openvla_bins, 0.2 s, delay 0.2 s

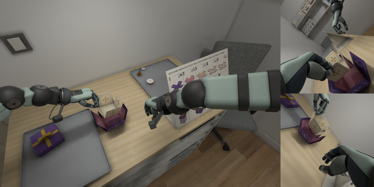R 46 91 551, 0 69 72, -51 -62 60, 14, tips 12 26 105, 20 53 105, 5 53 105, -8 34 55. L -195 50 579, 30 55 78, -77 62 -13, 0, tips 13 -33 104, 19 -42 105, 6 -43 105, -8 -35 47. Base. Camera 611, 0 -70 -72

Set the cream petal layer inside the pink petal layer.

128 128 128 128 128 128 44 128 128 128 128 128 128 128 128 128 128 128 128 130 140 143 124 124 132 0 128 128 128 128 128 128 128 128 128 128 128 128 128 128 128
